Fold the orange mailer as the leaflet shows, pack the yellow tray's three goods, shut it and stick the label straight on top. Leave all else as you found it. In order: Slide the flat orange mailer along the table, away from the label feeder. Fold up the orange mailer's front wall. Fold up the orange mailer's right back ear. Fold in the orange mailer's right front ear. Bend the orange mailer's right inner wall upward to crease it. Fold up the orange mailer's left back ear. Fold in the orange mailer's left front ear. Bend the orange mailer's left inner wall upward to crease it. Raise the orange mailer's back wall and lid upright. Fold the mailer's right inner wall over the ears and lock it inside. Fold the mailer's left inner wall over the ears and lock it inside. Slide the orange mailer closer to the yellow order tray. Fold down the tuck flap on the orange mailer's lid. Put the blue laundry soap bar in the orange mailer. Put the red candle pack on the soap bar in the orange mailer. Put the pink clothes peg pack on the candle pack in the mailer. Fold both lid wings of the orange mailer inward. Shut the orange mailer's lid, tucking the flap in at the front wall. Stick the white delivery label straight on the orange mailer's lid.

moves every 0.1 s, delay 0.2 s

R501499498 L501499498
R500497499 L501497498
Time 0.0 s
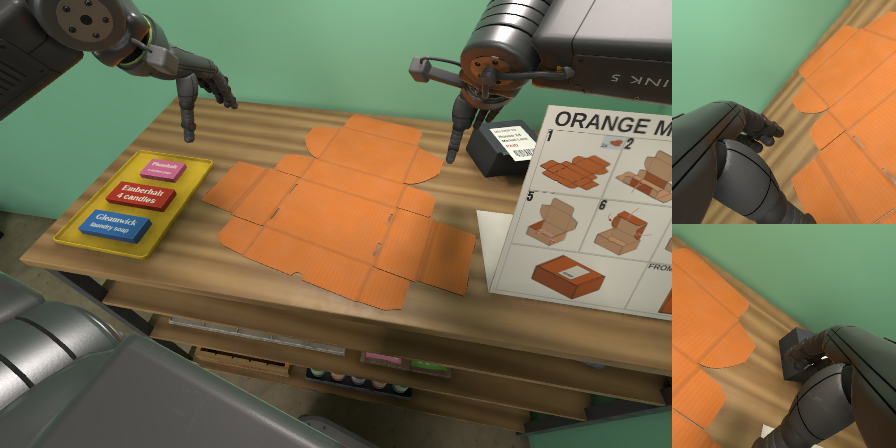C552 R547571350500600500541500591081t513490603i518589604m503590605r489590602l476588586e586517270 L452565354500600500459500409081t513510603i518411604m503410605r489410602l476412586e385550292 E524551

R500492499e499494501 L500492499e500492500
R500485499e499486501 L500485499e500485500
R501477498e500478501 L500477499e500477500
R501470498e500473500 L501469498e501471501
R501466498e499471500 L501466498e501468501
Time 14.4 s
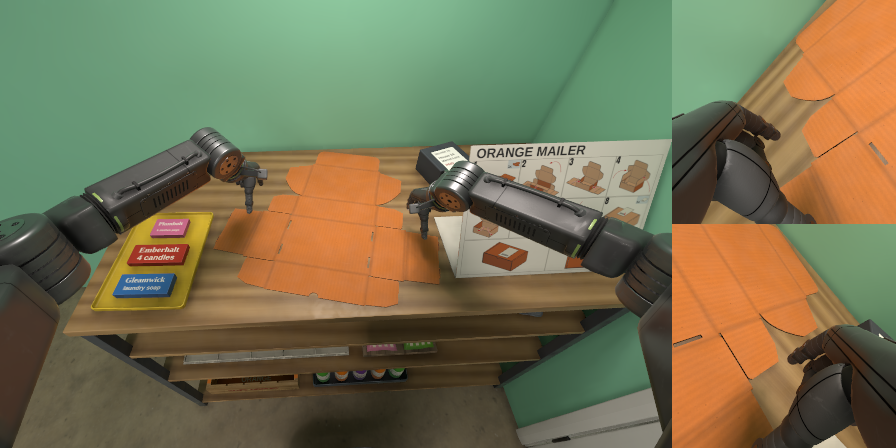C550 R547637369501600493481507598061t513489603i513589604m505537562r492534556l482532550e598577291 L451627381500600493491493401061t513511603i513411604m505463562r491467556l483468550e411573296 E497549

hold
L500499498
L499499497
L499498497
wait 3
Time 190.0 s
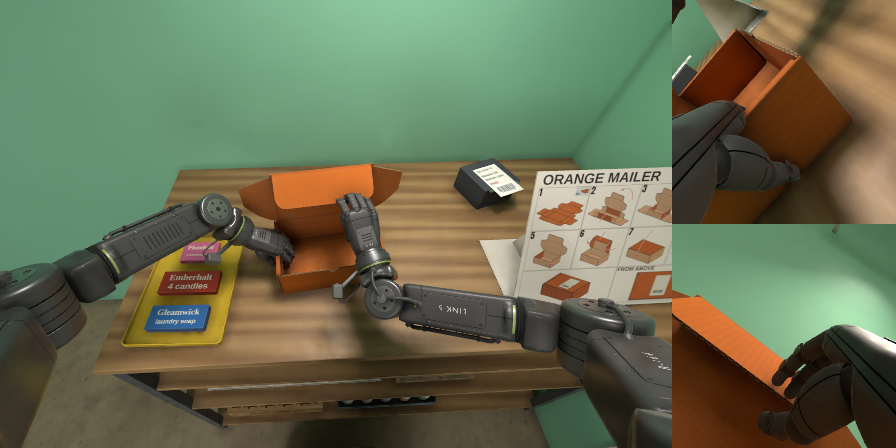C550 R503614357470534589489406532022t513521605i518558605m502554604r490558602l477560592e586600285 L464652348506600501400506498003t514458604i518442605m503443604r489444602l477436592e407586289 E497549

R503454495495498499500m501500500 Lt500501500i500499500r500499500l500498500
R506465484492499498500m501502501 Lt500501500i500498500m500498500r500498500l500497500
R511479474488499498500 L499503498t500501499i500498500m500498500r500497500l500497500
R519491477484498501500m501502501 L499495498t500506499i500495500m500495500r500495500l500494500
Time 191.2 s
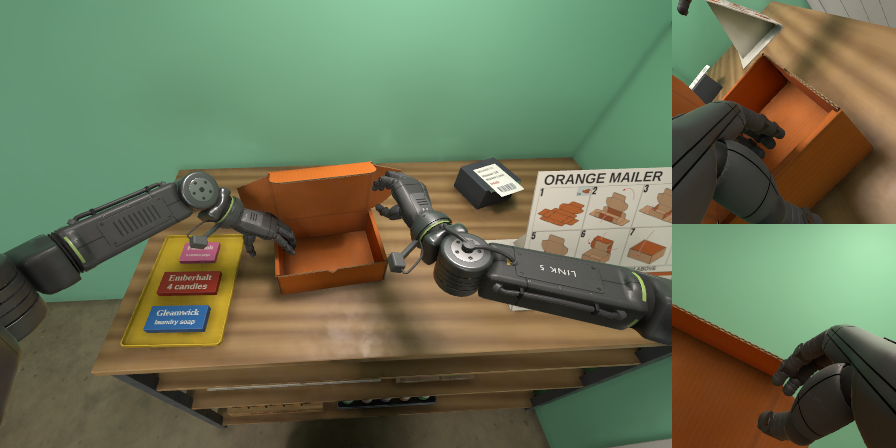C550 R522600352455567559494432573023t513521605i518558605m504557605r490558602l477560592e611578276 L462634346507600501401507493077t513502605i518412605m503412605r489415603l477415587e397577285 E497549

R532504513479496511500 L481494483499476500500i500503501m500504500l499498499e473486476
R530504516481500512500 L480497482499475501500i500504501m500504500l499499499
R527506520482503513500 L479498482499475501500i500502500m500503500l499500500
R523508524484507515500 L479499482499475501500i500500499m500502500l500501501
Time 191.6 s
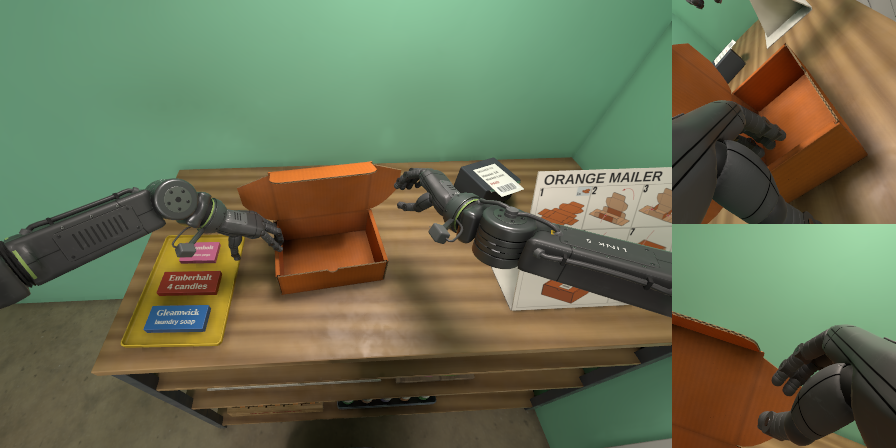C550 R533602355444573540498450587024t513521605i518558605m504557605r490558602l477560592e617570272 L456631342506600502406506467075t513504604i518416606m503416605r489417603l477415587e388573277 E497549

R520510527484509515500 L479498482499475500500l500501501
R517512530485510515500 L479498481499475500500i500496498
R516513531484511515500 L479498481499475500500
R515513532484511515500 L479498481499475500500
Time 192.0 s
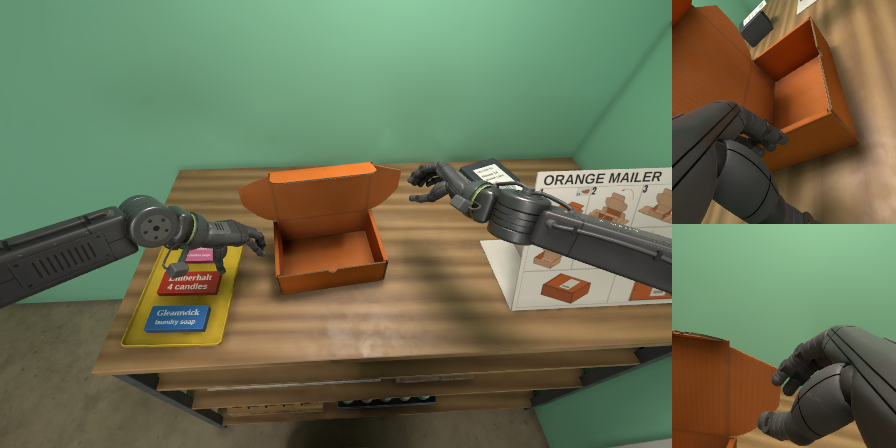C550 R540605364435569532512468594024t513521605i518558605m504557605r490558602l477560592e616568274 L449630336504600502419505442073t513504604i518420607m503418605r489417603l477417589e381569268 E497549

R515513532484511515500 L479498482499475501500
R515512533485511515500e486491523 L479498482499474501500
R515511531486510514500 L479498482499474501500
R511507522490507510500 L479498482499474500500
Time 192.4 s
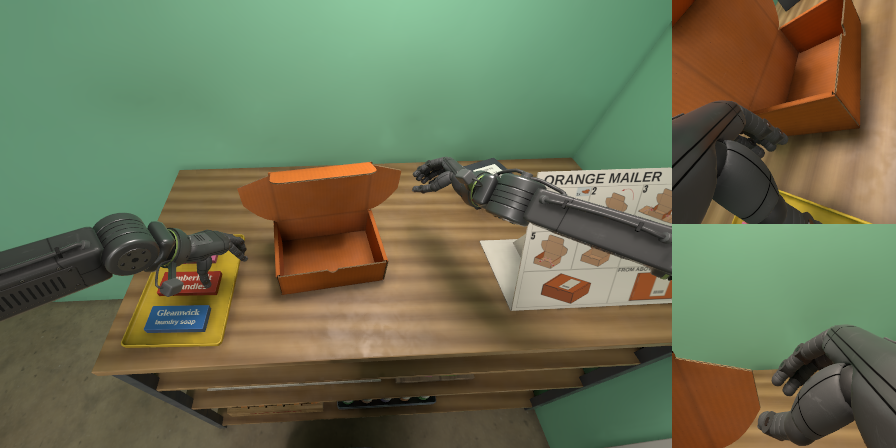C550 R544609374427562528527489596024t513521605i518558605m504557605r490558602l477560592e612567280 L442630330503600502438503422073t513504604i517420607m503418605r489417603l477418589e376567260 E497549

R507504512 L478499482499475500500
R503501504498502502500 L479498482499475501500
L479498482499475501500
R500499499 L480499482499475501500
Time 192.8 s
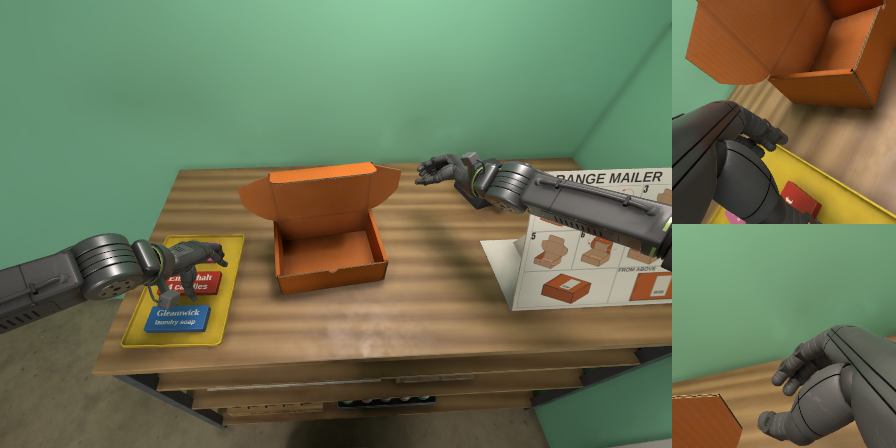C550 R547611380423558527534500594024t513521605i518558605m504557605r490558602l477560592e610564284 L435630325502600501463502407073t513504604i517420607m503418605r489417603l477418589e373566252 E497549

L479501483499475501500
L478504484499477501500
L476509485499479501500
L472521487499486500500
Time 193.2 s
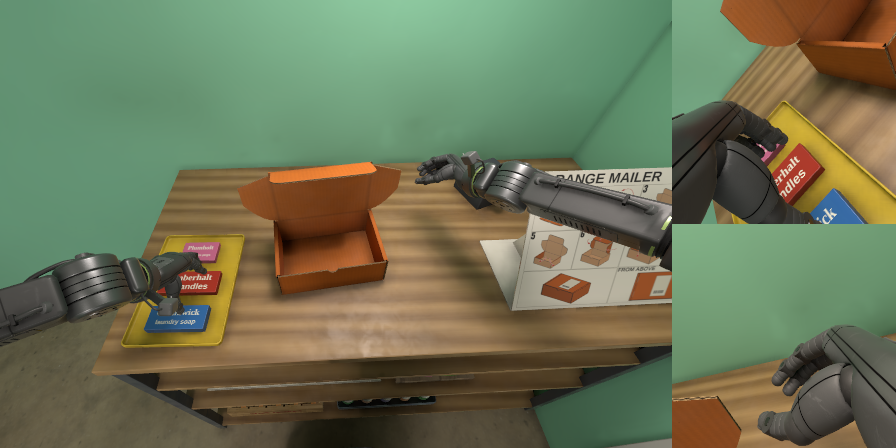C550 R547611380423558527534500594024t513521605i518558605m504557605r490558602l477560592e610564285 L428630320500600501490501401073t513504604i517419607m503418605r489417603l477418589e372564247 E497549

L469530489
L476527492
hold
hold
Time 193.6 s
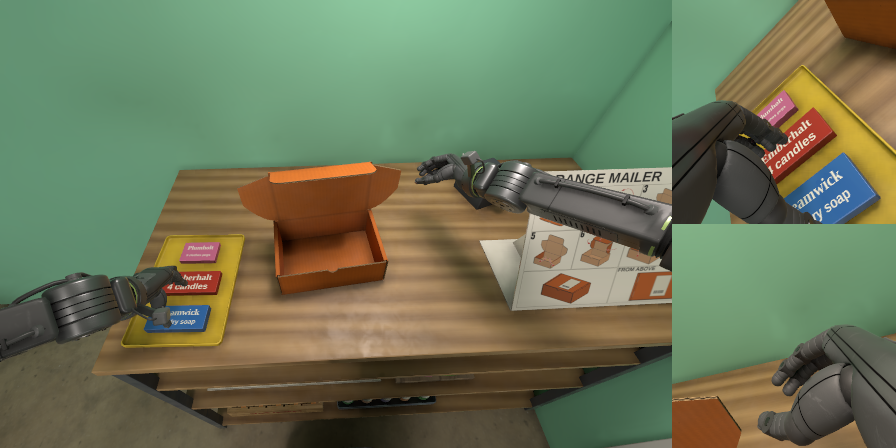C550 R547611380423558527534500594024t513521605i518558605m504557605r490558602l477560592e610564285 L419637316501600500502500400073t513504604i517419607m503418605r489417603l477418589e371563243 E497549

hold
hold
L501512500
L501523500
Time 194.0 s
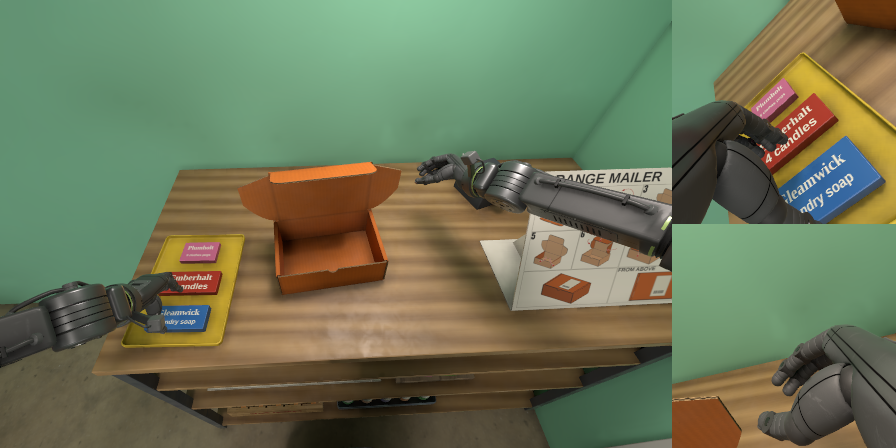C550 R547611380423558527534500594024t513521605i518558605m504557605r490558602l477560592e610564285 L418639316500600500502500400073t513504604i517419607m503418605r489417603l477418589e371563242 E497549

L501530500
L501528500
L501525500
L501521499
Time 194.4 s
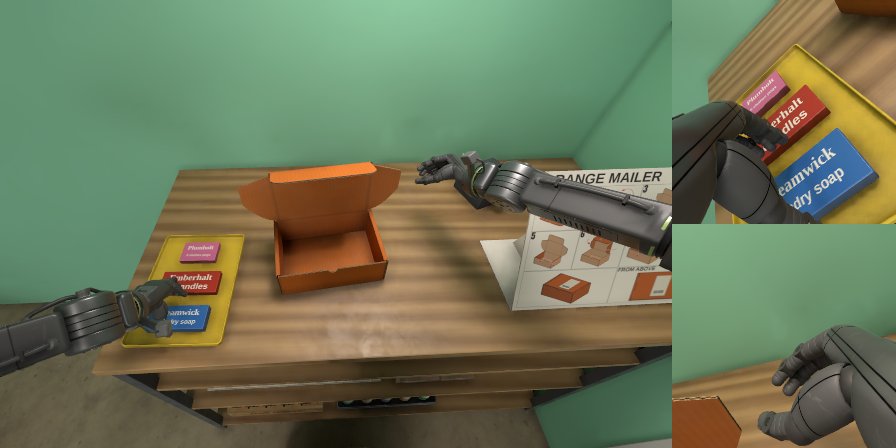C550 R547611380423558527534500594024t513521605i518558605m504557605r490558602l477560592e610564285 L418647316500600500502500400073t513504604i517419607m503418605r489417603l477418589e372567245 E497549

L500515499
hold
hold
hold
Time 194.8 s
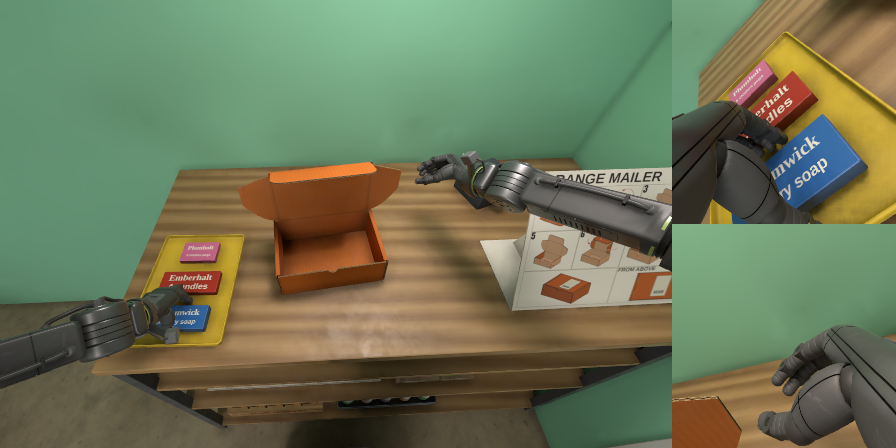C550 R547611380423558527534500594024t513521605i518558605m504557605r490558602l477560592e610564285 L418653316500600500502500400073t513504604i517419607m503418605r489417603l477418589e373571246 E497549

hold
Lt500496500m500503500r500502500l500503501
Lt500494500i500498499m500505500r500504500l500505502
Li500498499m500505500l500505502
Lt500495500i500498499m500505500r500504500l499505501
Lt500494500i500497498m500505500r500504500l499505500
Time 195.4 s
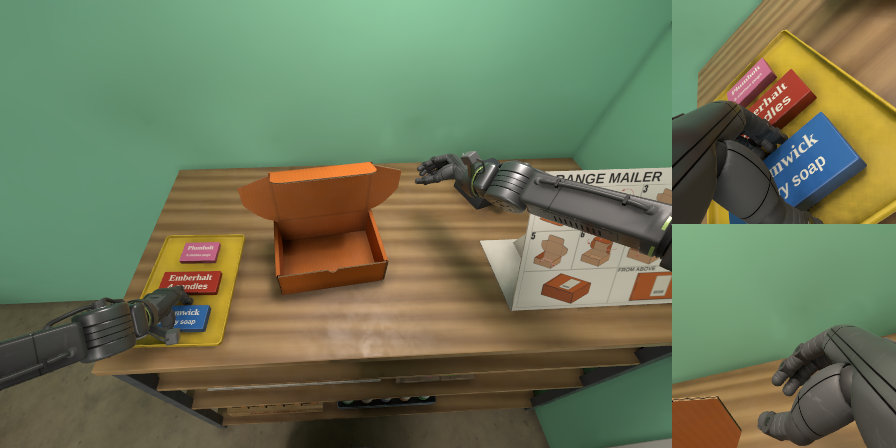C550 R547611380423558527534500594024t513521605i518558605m504557605r490558602l477560592e610564285 L418653316500600500502500400066t513499604i517420607m503421605r489420603l477424591e373571246 E497549

Lm500505500r500504500
Lt500495500i500493498m500505500r500504500l500501499
Lt500495500m500505500r500504500l500503499
Lt500495500m500505500r500504500l500505500
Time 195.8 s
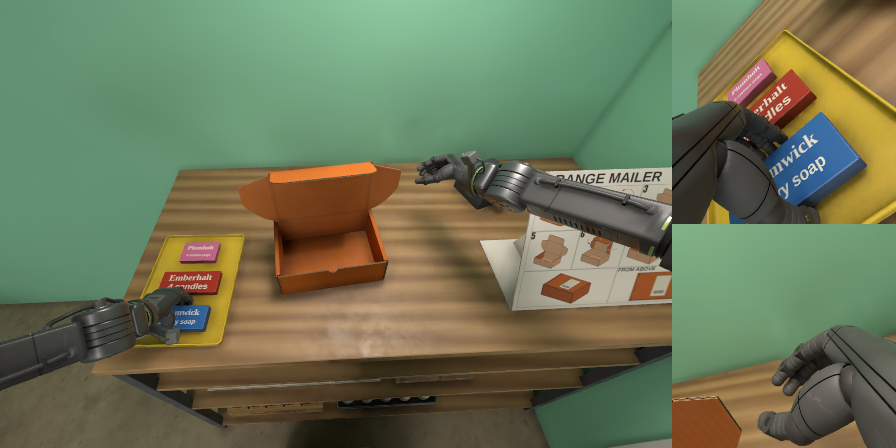C550 R547611380423558527534500594024t513521605i518558605m504557605r490558602l477560592e610564285 L418653316500600500502500400058t513493604i517419606m503427605r489425602l477430592e373571246 E497549

Lt500501500m500502500r500504500l500505500
Lt500495500i500504501r500500499l500493500
Lt500489500i500507502m500502500
L500497499t500485499i500509502m500503499r500498500l500494500
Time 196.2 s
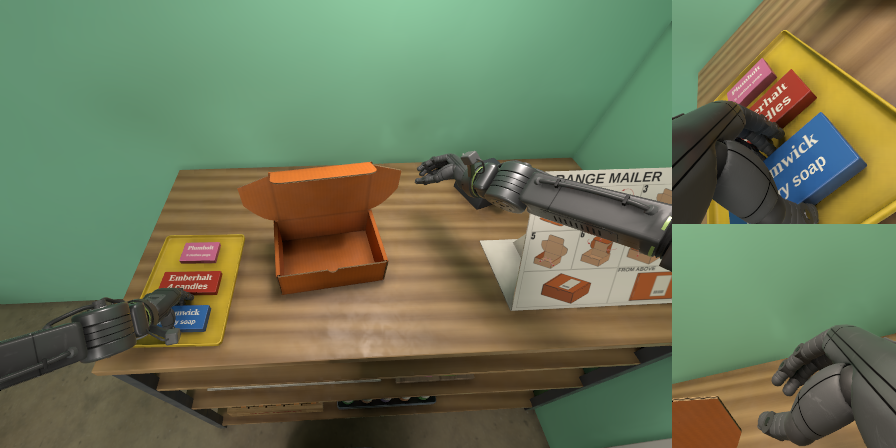C550 R547611380423558527534500594024t513521605i518558605m504557605r490558602l477560592e610564285 L418653316500600500502500400059t513493604i517413605m503430605r489429602l477433592e373571246 E497549

L501486499m500504499
L502474501i500504500m500508498r500501500l500501500
L509464510i500503500m501510499r500503500e498488505
L517460520m501511499
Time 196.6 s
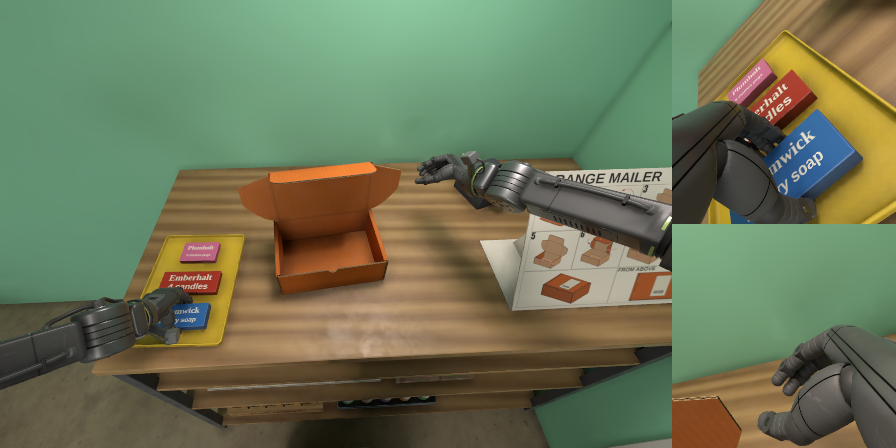C550 R547611380423558527534500594024t513521605i518558605m504557605r490558602l477560592e610564285 L419651316500600500502500400050t514487605i517422607m503427605r489426602l477426592e372569245 E497549

L526462534500501500500r500503500l500501500
L533465543
L538467548
L541469549501502500500
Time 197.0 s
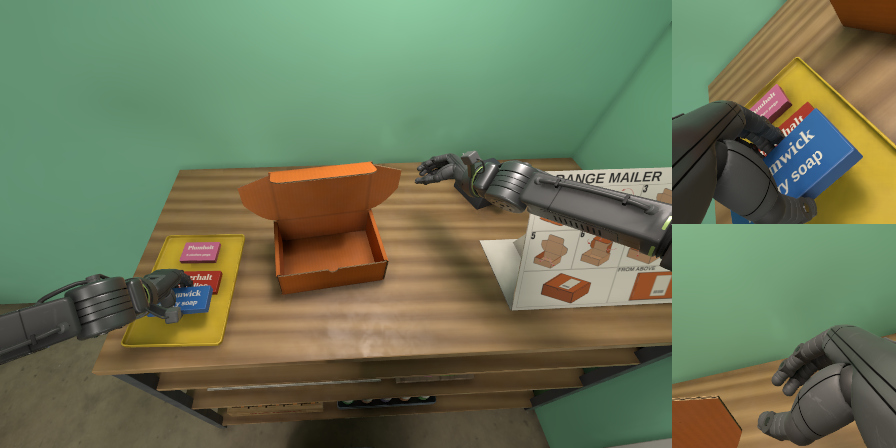C550 R547611380423558528534500594024t513521605i518558605m504557605r490558602l477560592e610564285 L424639324500600500501500400049t514488605i517424607m503428606r489428602l477427592e374569252 E497549

L546472546501503500500t498489498l500501500
L552477541501504500500e532510553
L559484531501505500500e536510552
L565491523501507501500
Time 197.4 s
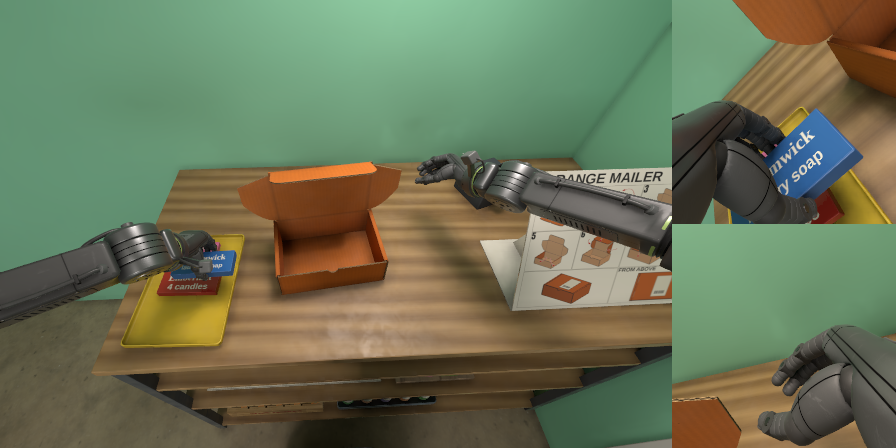C550 R547611380423558527534500594024t513521605i518558605m504557605r490558602l477560592e610564284 L437630339500600500499500400049t514488605i517425607m503428606r489428602l477428592e382573268 E497549

L568497516501508501500
L570499513501509500500
L571501511500509500500
L570501511500509499500e550509536
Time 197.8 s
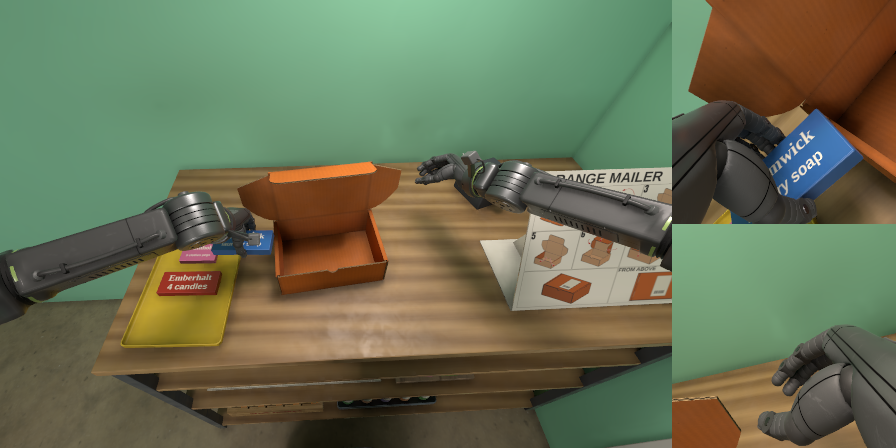C550 R547611380423558527534500594024t513521605i518558605m504557605r490558602l477560592e610564284 L458627347500600500492500400049t513488604i517425607m503428606r489428602l477428592e395577283 E497549

L568502511500509500500e552507533
L564503512501507499500e550505528
L557505513501505500500
R499499498 L548507513
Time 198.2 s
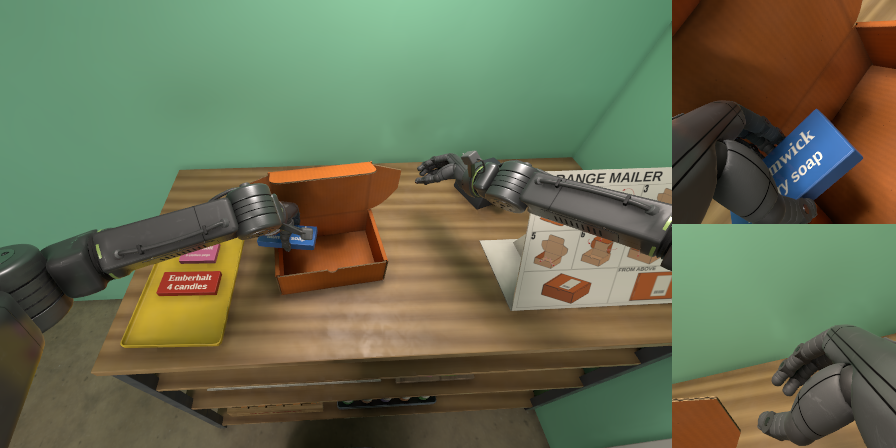C550 R547611380423558528534500594024t513521605i518558605m504557605r490558602l477560592e610564284 L480628351499600499482499402049t513488604i517425607m503428606r489428602l477428592e411580294 E497549

L532505509t497489499r501503500
hold
hold
hold
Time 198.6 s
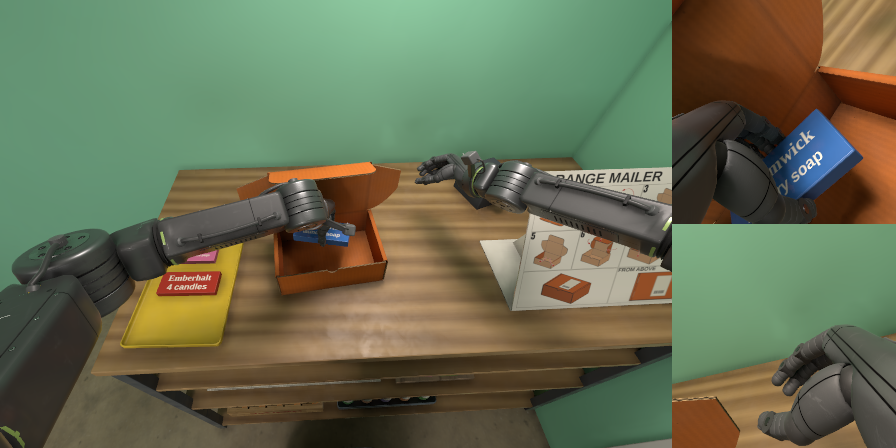C550 R547611380423558527534500594024t513521605i518558605m504557605r490558602l477560592e609564284 L495630355499600500479500402049t513488605i517425607m503428606r490428602l477428592e422581298 E497549

hold
L499499499500500499500
hold
hold
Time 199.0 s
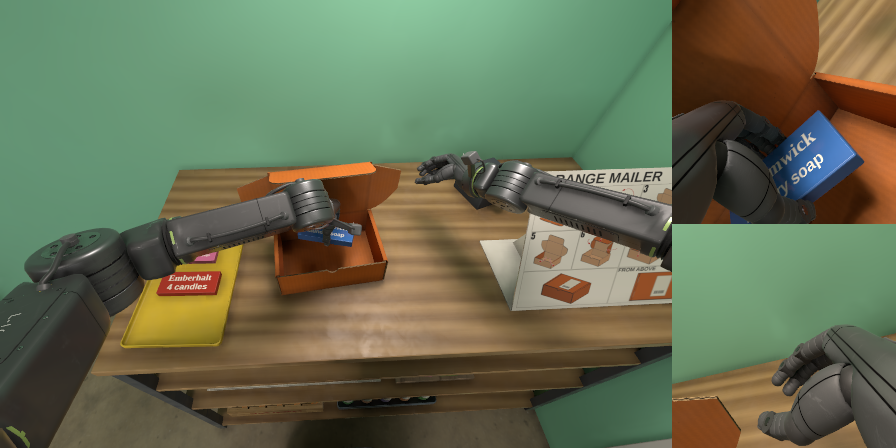C550 R547611380423558527534500594024t513521605i518558605m504557605r490558602l477560592e610564284 L496630355500600500479500402050t512489605i517425607m503429606r490428602l477428592e423581298 E497549

Lt500488498m500508498r500502500
hold
hold
L498499498
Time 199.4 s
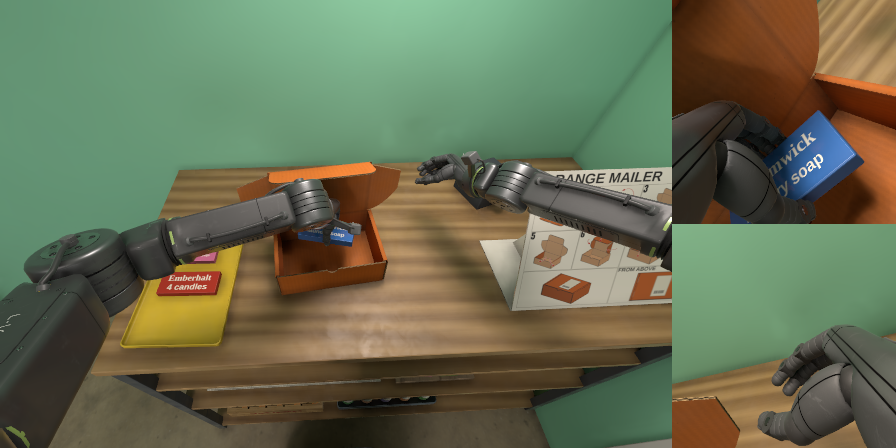C550 R547611380423558527534500594024t513521605i518558605m504557605r490558602l477560592e610564284 L496630355500600500479500402049t512488605i517425607m503428606r490428602l477428592e423582298 E497549

hold
hold
hold
L500513498
